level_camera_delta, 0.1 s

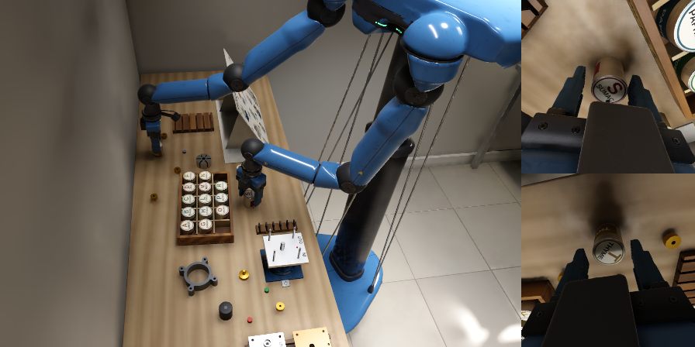R -346 1110 1255, 0 100 0, -17 0 99, 59. L 19 1133 1014, 0 100 0, -77 0 64, 59. Base. Camera 2017, 3 71 71, 100 -5 0

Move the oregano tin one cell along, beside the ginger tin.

R500500500 L501480498500500500500 B500500500
